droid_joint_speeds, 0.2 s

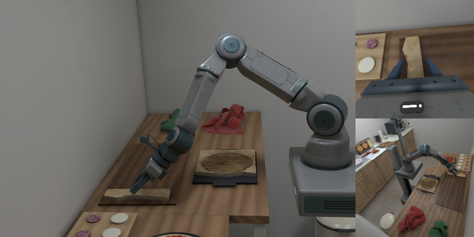R joints 19 53 45 109 54 -40 114, 686 126 50, 71 0 -71, 1 -100 1, 63. Torso joints 571. Base. Camera 299 1422 707, 17 -94 -31, -99 -15 -7

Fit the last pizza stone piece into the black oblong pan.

[-0.03, 0.17, -0.04, -0.05, -0.18, -0.07, 0.10, 0.43, 0.000, 0.000, 0.000, 0.00]
